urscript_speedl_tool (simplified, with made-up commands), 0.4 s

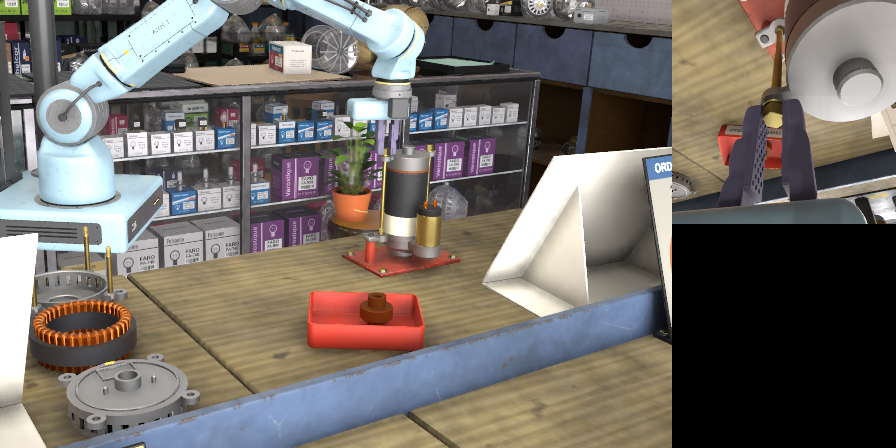R 106 303 1478, -1 100 0, 95 1 31, 12. Base. Camera 527, 1 29 96, 100 -3 0

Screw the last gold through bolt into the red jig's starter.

speedl(in_tool([-0.011, -0.005, 0.000, -0.02, 0.00, 2.07]), a=5)
rq_move(255)
set_base([0.000, 0.000, 0.000])
